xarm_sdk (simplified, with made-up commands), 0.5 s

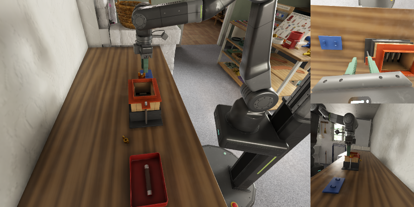R 585 -25 140, 0 1 -100, -42 91 1, 33. Base. Camera 435 614 502, 11 -74 -67, -98 -17 3
arm.set_servo_cartesian([585.1, -25.3, 139.8, 179.7, 0.2, -155.1])
arm.set_gripper_position(257)
base.move(0.0, 0.0, 0.0)

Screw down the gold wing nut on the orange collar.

arm.set_servo_cartesian([603.1, 5.3, 139.5, 179.7, 0.1, -148.4])
arm.set_gripper_position(261)
base.move(0.0, 0.1, 0.0)
